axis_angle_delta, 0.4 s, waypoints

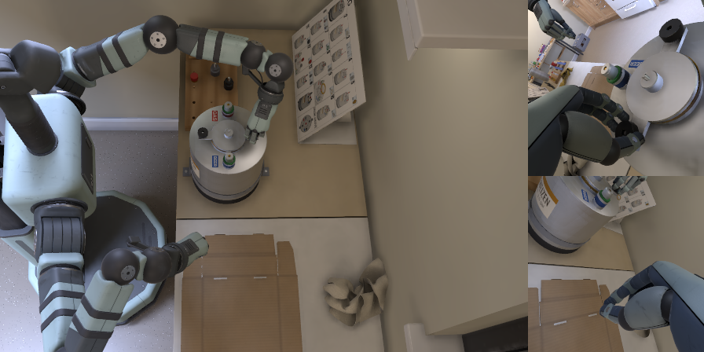R 360 -265 1047, 0 0 -100, 83 56 0, 0, tips 13 37 104, 14 46 105, 5 37 57, -8 35 50. L 554 48 1021, 0 0 -100, 49 87 0, 19, tips 22 -24 104, 22 -56 105, 4 -55 104, -8 -36 47. Base. Camera 372 -599 2264, 14 38 -91, 99 -14 9

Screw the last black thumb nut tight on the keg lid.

right position: 0.0 0.0 0.0; rotation: 0.93 -0.02 0.37 0.2; gripper: 0.0; thumb: 0.0 0.2 -0.1; index: 0.0 -0.3 -0.1; middle: 0.0 0.0 0.0; ring: 0.0 0.0 0.0
left position: 0.0 0.0 0.4; rotation: 0.12 0.11 0.99 0.8; gripper: 3.7; thumb: -0.7 1.1 0.1; index: -0.1 -1.0 0.0; middle: 0.1 -1.0 0.1; ring: 0.0 0.2 0.5
base: 0.0 0.0 0.0
